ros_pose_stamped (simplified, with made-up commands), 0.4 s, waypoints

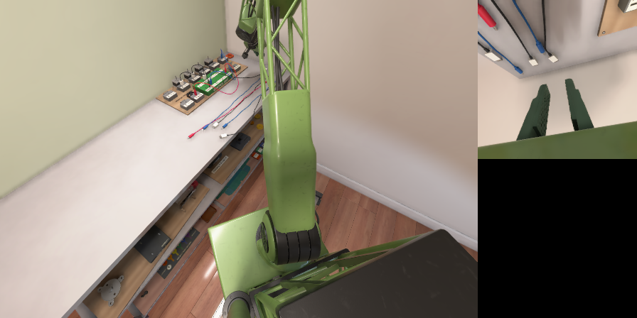R 1006 -325 121, 36 -53 -76, 82 57 0, 27. Base. Head -20 55. Camera 8 171 632, 53 -19 -82, -34 -94 0
pose: {position: {x: 1.0064, y: -0.3252, z: 0.1214}, orientation: {x: 0.435, y: 0.832, z: -0.161, w: 0.304}}
gripper: {position: 0.0270}
base: {forward: 0.0000, left: 0.0000, turn_left: 0.000}
head: {pan: -0.343, tilt: 0.967}

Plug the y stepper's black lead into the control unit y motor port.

pose: {position: {x: 1.0029, y: -0.3629, z: 0.0700}, orientation: {x: 0.317, y: 0.844, z: -0.153, w: 0.405}}
head: {pan: -0.341, tilt: 0.967}
